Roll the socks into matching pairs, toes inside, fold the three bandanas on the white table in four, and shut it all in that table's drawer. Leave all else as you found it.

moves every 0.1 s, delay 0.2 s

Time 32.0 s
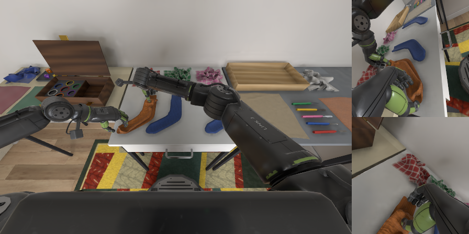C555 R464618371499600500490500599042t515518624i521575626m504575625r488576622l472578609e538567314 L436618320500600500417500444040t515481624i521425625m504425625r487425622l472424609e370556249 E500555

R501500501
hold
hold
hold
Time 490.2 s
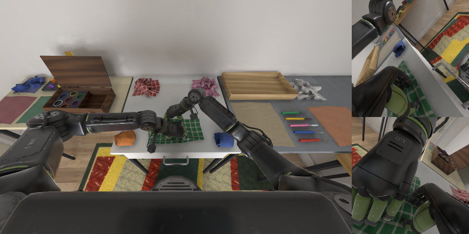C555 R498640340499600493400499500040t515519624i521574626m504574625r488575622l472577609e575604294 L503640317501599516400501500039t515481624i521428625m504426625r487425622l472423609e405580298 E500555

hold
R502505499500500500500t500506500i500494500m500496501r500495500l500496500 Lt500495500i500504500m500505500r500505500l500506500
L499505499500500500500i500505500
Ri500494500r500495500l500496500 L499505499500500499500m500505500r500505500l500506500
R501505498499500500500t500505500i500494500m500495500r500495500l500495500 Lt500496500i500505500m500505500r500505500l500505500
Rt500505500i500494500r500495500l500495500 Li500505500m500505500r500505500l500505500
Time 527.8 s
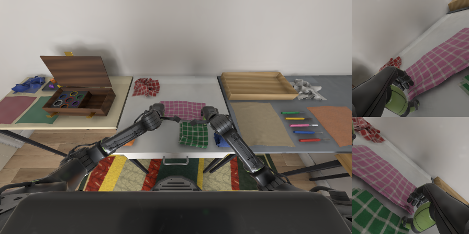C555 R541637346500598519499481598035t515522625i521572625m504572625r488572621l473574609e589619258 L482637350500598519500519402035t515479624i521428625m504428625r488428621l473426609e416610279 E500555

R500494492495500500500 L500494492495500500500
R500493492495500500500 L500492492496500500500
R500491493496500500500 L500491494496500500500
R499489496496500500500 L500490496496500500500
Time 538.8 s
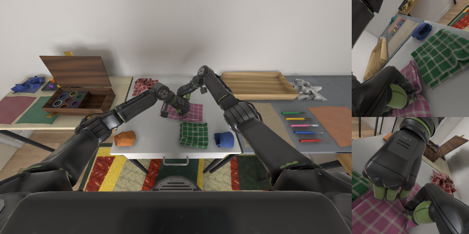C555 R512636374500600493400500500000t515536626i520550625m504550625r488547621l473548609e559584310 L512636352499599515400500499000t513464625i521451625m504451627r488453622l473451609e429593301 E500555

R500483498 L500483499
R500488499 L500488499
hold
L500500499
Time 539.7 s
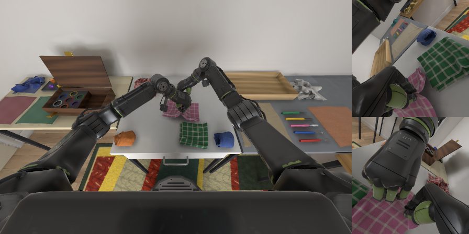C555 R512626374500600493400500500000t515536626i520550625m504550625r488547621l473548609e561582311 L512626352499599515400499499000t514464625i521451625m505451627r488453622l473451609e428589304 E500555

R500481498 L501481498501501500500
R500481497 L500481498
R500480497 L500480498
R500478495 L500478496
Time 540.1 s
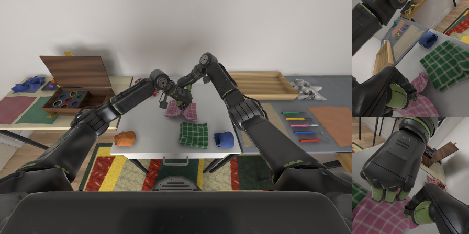C555 R512620374500600493400500500000t515536626i520550625m504550625r488547621l473548609e562581311 L512620352499599515400499500000t514464625i521451625m505451627r488453622l473451609e428587305 E500555

R499474492 L500474492
R499472488 L500472488
R499474484e513496500 L500475483
R499480480e517497499 L499480480
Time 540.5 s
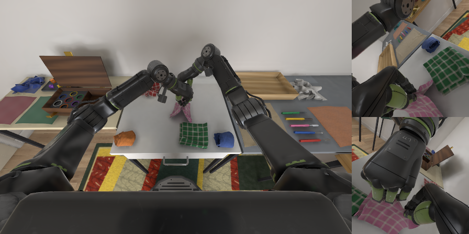C555 R512610372500600493400500500000t515537626i520550625m504550625r488547621l473548609e564580312 L512610350499599516400499500000t514464625i521451625m505451627r488453622l473451609e427583306 E500555

R498485475e516503496 L498485475500500500500
R496489470 L497489470
R496493466 L496493466
R495494465 L495495465
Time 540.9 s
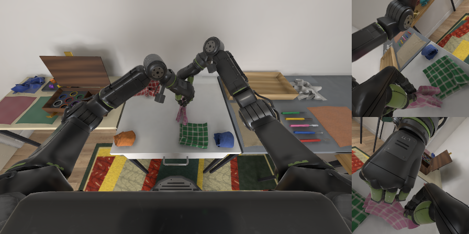C555 R511601363500600494400500500000t515537626i520550625m504550625r488547621l473548609e571580311 L511601341499599516400500500000t514464625i521451625m505451627r488453622l473451609e424580307 E500555

R495497466 L495497466
R495499469 L495498469
R495501472 L495500473
R494501475 L495502475
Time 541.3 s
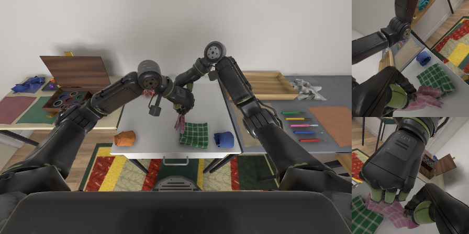C555 R509599349500600494400500500000t515537626i520550625m504550625r488547621l473548609e576587307 L510599327500599516400500500000t514464625i521451625m505451627r488453622l473451609e420582305 E500555

R494501478 L494502477
R495501480 L494502480
R495502481 L495502482
R495502484 L496502483
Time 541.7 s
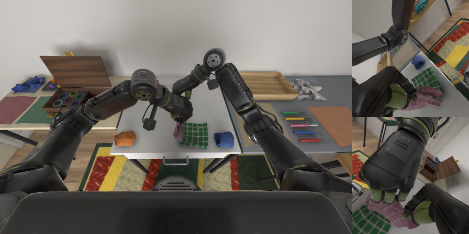C555 R507599339500600493400500500000t515537626i520550626m504550625r488547621l473548609e578591304 L507599317500599516400500500000t514464625i521451625m505451627r488453622l473451609e416583303 E500555

R497502490 L497502489
R499501496
hold
hold
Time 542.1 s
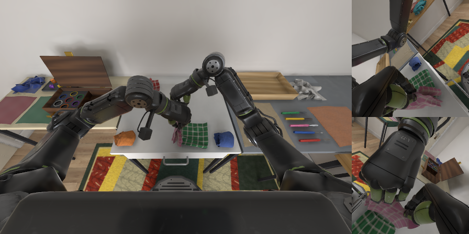C555 R506599333500600493400500500000t515537626i520550626m504550625r488547621l473548609e579594302 L506599312500599516400500500000t514464625i521451625m505451627r488453622l473451609e414584301 E500555

hold
hold
hold
hold
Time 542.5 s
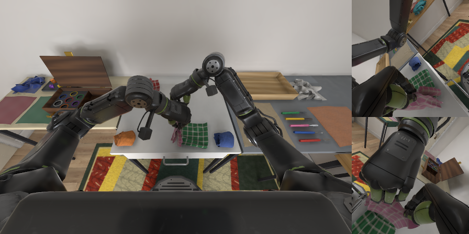C555 R506599333500600493400500500000t515537626i520550626m504550625r488547621l473548609e579594302 L506599312500599516400500500000t514464625i521451625m505451627r488453622l473451609e414584301 E500555

hold
hold
hold
R496507499500500497500 L496506499500500498500
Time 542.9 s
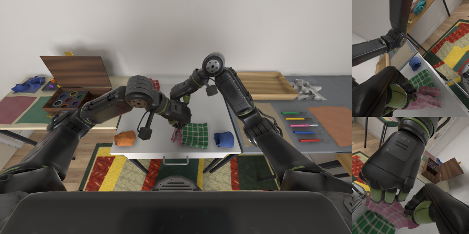C555 R506599333500600493400500500000t515537626i520550626m504550625r488547621l473548609e579594302 L506599312500599516400500500000t514464625i521451625m505451627r488453622l473451609e414584301 E500555

R491513499500499495500 L491512499500501496500
R488516499500499494500 L487516499500501494500
R486516499501499494500 L486516499500501493500
R485517498501500493500 L485517498501501493500
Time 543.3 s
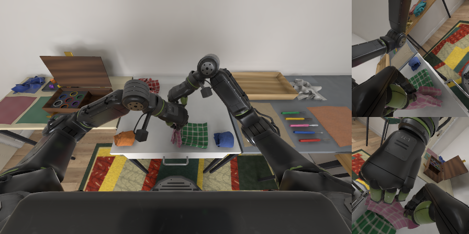C555 R503603333504600493400504499000t515537626i520550626m504550625r488547621l473548609e577593302 L503602312504599516400503501000t514464625i521451625m505451627r488453622l473451609e411586298 E500555

R483518498500500492500e487493508 L483518498501501493500
R480518498500499492500e486487512 L480518499500501492500
R477516499500499492500e484484513 L476518499500501491500
R472514499501500493500e478483513 L472515499500501492500i499510496
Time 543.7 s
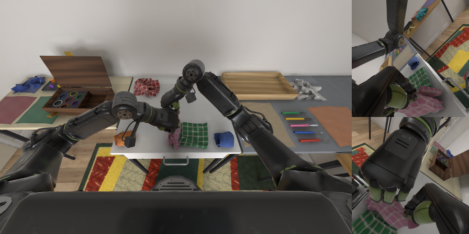C555 R497610333516598493401516498000t515537626i520551626m504550625r488547621l473548609e571592305 L497609311514598516401514502000t514464625i521451625m505451627r488453622l473451609e400590287 E500555

R469513499501500493500e472487510 L469513499500501493500
R470515499500500495500 L469514499500501495500
R470517499500500496500 L470517499500501496500
R472518499501500497500e471495502 L472519500500501497500
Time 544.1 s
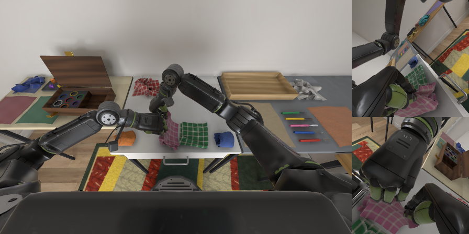C555 R485616333527596494404527498000t515537626i520551626m504550625r488547621l473548609e562586309 L485615311526595516403526504000t514464625i520451625m505451627r488453622l473451609e387588271 E500555

R474519499501499498500e477489504 L474520500500500497500
R477520499500500499500e482486505 L477521499
R480520499500500500500e484487504 L479521499500500500500
R483520499e486489503 L482520499
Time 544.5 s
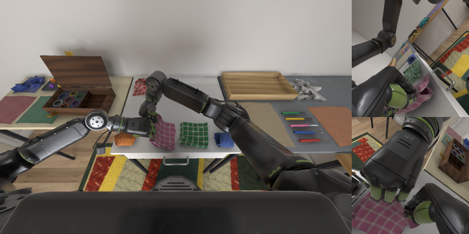C555 R473624333532595494405531497000t515537626i520551626m504550626r488547621l473548609e550584310 L473623311531594515405531504000t514464625i520451625m505451627r488453622l473451609e380583259 E500555

R484519500e486491501 L484519500
R486517500e486492500 L486517500
R487515499e486492500 L487516499
R488514499e488493499 L488514499
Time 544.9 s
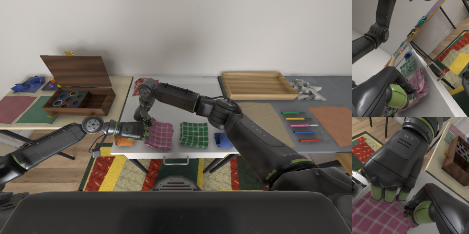C555 R465632333532595494405532497000t515537626i520551626m504550626r488547621l473548609e544579312 L465632311531594515405531504000t514464625i520451625m505451627r488453622l473451609e378582254 E500555

R490512500 L490512499
R494507499 L494508499
hold
hold
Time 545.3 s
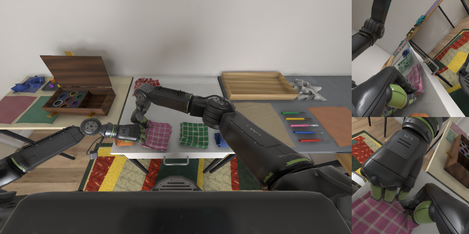C555 R460637333532595494405532497000t515537626i520551626m504550626r488547621l473548609e538577311 L460637311531594515405531504000t514464625i520451625m505451627r488453622l473451609e378581252 E500555

hold
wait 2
R501501500 L502501499
R502501500
hold
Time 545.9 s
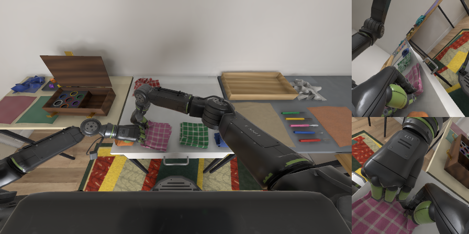C555 R460637333531595494405531497000t515537626i520551626m504550626r488547621l473548609e537578311 L460637311531594515405531504000t514464625i520451625m505451627r488453622l473451609e377581251 E500555

hold
hold
R500500499500501503500t502521493i500492497m500497498r500502500l499502500 L501501499500500503500t503481493i500508497m499505497r500498500l499498501
R500500499500501507500t501508496i501502499m500505499r500508501l498509501 L500501499500499506500t502493497i501495501m499495499r499490501l498492501
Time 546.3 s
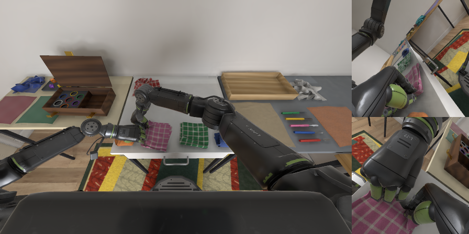C555 R460638333531595494405531497000t515537626i520551626m504550626r488547621l473548609e538578311 L460637311531594515405531504000t514464625i520451625m505451627r488453622l473451609e378582252 E500555

R501500500500501509500t500494499i501513501m500514501r499520502l499516501e513503503 L500500499500499508500t502506499i501486501m499485499r500484501l499482501
R500500500500501509500t500488499i500515500m500517501r500515500l500517500 L500499499500499509500t501511499i500485500m500483499r500482501l500481500
R499499500500501508500t500485500i500516499m500513500r501508499e511500502 L499499498500499508500t501513501i500483499m500485500r501490499
R498498500500501507500t500491500i500508499r501506499l501507499 L498498498500498507500i500490499m500493500r500493499l501493499
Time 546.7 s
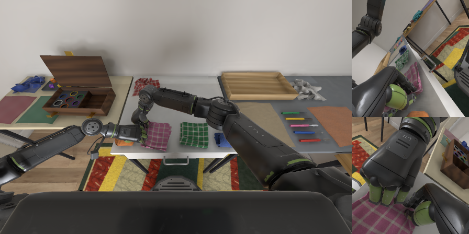C555 R460637333522597493402522498006t515537624i521557626m504559626r487560623l471560610e542579311 L460637311522596515402522503006t515464624i521444627m504442626r487441622l471440610e377581253 E500555

R498497501501501507500l501505500 L498497498500499507500t500502500
R497496500500500507500e508501500 L497496499500499507500
R497494501500500507500e507497502 L497494499500499507500
R497492501500500507500e508495503 L497492498500499507500e498490505
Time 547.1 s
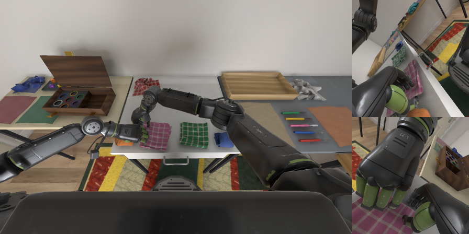C555 R458636333511599493401511499029t515525624i521569625m504568625r488568622l473570609e546580312 L458636311511598515401511502028t515475624i521432625m504431625r488432622l472429609e377579254 E500555

R498489500500501507500e507492505 L498488498501499506500
R498485500500501505500 L498485498500499505500
R500483500 L500483498
R500483500 L500483499500500501500
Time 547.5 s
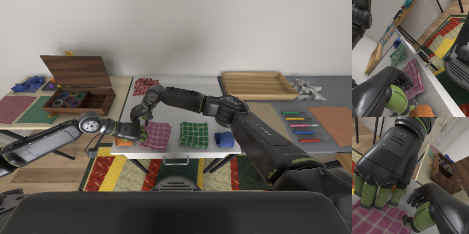C555 R456632334502600493400502500029t515525624i521569625m504568625r488569622l473571610e550579313 L456632310502599516400502500028t515474624i521432625m504431625r488432622l472429609e376576256 E500555

R501489500 L500489499
hold
hold
R501501499500500501500
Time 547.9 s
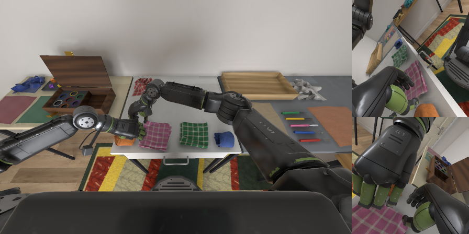C555 R456626334501600493400501500029t515525624i521569625m504568625r488569622l473571610e551576314 L456626310500599516400500500028t515474624i521432625m504431625r488432622l472429609e375573257 E500555

hold
hold
B501501500
B505508500
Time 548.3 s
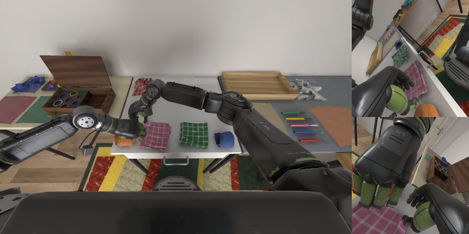C555 R456626334500600493400500500029t515525624i521569625m504568625r488569622l473571610e551576314 L456626310500599516400500500028t515474624i521432625m504431625r488432622l472429609e375573257 E500555

L501501499 B512520499
B517530498
B518531498
B513522499
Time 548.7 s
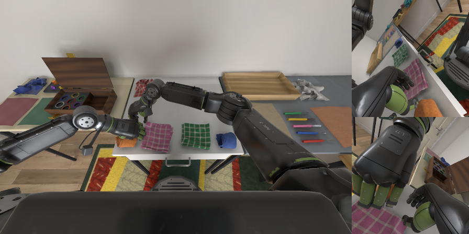C555 R455626335499600493400499500029t515525624i521569625m504568625r488569622l473571610e550576314 L455626311499599516400499500028t515474624i521431625m504431625r488432622l472429609e375574257 E500555

hold
hold
hold
hold
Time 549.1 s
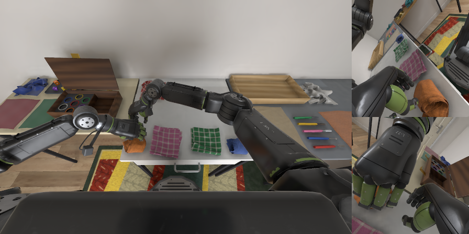C555 R457627333500600493400500500029t515525624i521569625m504568625r488569622l473571610e554576313 L457626309501599515400501500028t515474624i521432625m504431625r488432622l472429609e378573256 E500555

hold
hold
hold
hold
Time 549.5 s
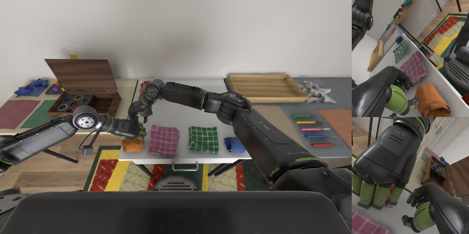C555 R455626334500600493400500500029t515525624i521569625m504568625r488569622l473571610e551576314 L455626310500599515400500500028t515474624i521432625m504431625r488432622l472429609e375573257 E500555

hold
hold
R504498504501502501500t500491500i500510500m500510500r500510500l500510500 L496498504500497499500t500510500i500491500m500491500r500490500l501491500
R508495509501505502500t500480500i500521500m500516500r500520500l500518500 L492495509500493497500t500521500i500479500m500481500r500483501l500480500
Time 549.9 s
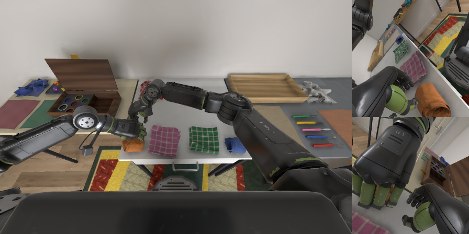C555 R456626334500600493400500500029t515525624i521569625m504568625r488569622l473571610e551576314 L456626310500599516400500500028t515474624i521432625m504431625r488432622l472429609e375573257 E500555

R511493513501506503500t500481500m500516500 L492493511500491496500t500520500m500481500l500481499
R511493512501506504500m500513500r500512499 L492493511500491496500r500487500
R512493513502507504500l500504499 L491493512500490496500r500493499
R512493513502507504500 L490493513500490496500
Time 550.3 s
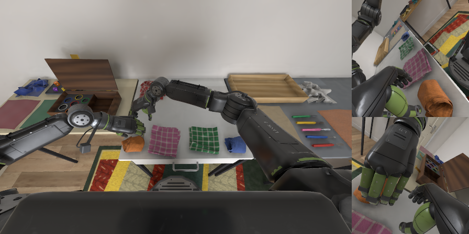C555 R459624339496600494400496507064t515507624i521588625m504584625r488587622l472589609e555576314 L453624314503599515401504490065t515493624i521412625m503413626r487416623l472410609e374571255 E500555

R512492515502508504500 L490493514500489496500
R513493516501508504500 L490493516500489496500
R513494517502509504500 L490493518501488495500
R513495518502509505500 L490494520501487495500
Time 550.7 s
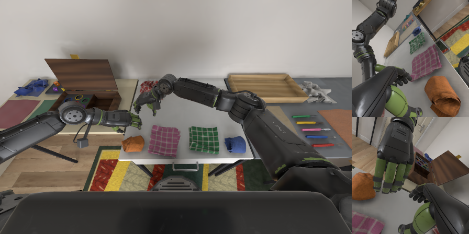C555 R463620345490599498402490518070t515504624i521589625m504590625r488590621l472592608e561575314 L448620320506599516404510474070t515496624i521411625m503411625r487410622l473411609e373568253 E500555

R512494519502510505500 L491495521500486494500
R511495519502511505500 L493495524500485494500
R509497520503511506500 L495497525500485494500
R507499521503511506500e506500499 L496498527501484494500
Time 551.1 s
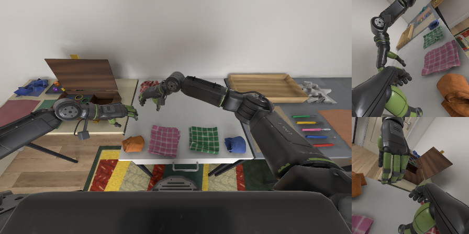C555 R468618354483598502407483531070t515504624i521589625m504590625r488590621l472592608e567576314 L444618329511598518412518456070t515496624i521411625m504411625r487410622l473411609e372567252 E500555

R506500522503510505500 L498499528502485494500
R504500522503510504500 L500500529503487495500
R502502521504509503500 L501502531503488496500
R502503521504509503500 L501503532504488497500
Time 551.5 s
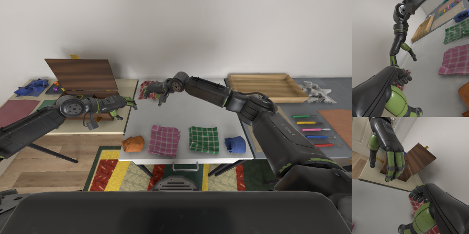C555 R470617364476597509414474545070t515504624i521589625m504590625r488590621l472592608e570577313 L442617342516596522426526438070t515496624i521411625m504411625r487410622l473411609e374570255 E500555

R502504521504509503500 L501504532504488497500
R503505520504508503500 L501504532504488497500
R502505519504508503500 L502505532504488497500
R502506518504508503500 L502505532503489497500
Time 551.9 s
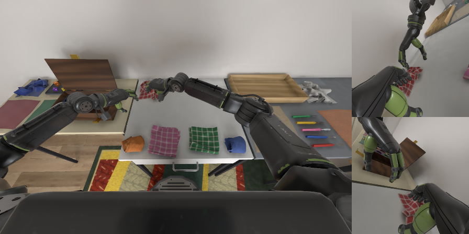C555 R470618374473595518422468554070t515504624i521589625m504590625r488590621l472592608e568579312 L442618356516594529440533427070t515496624i521411625m504411625r487410622l473411609e378578261 E500555

R502506517503508503500 L502506531503490497500
R502507517503507503500 L502506530503490497500
R501508515503507503500 L503507529503490498500
R501508514503507502500 L502508527503491498500
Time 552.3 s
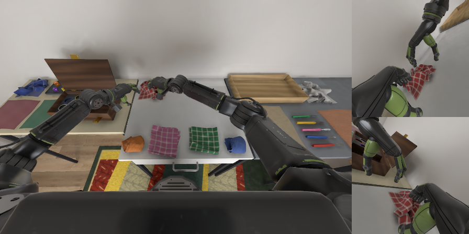C555 R471620382471593525431462561070t515504624i521589625m504590625r488590621l472592608e565582311 L443620370516592535454539420070t515496624i521411625m504411625r487410622l473411609e385587268 E500555

R501508512503506502500 L502508525503492498500
R501508511503505502500 L503507524503492498500
R501507511503505502500 L504507523503493498500
R501508510502505502500 L503507522502493498500
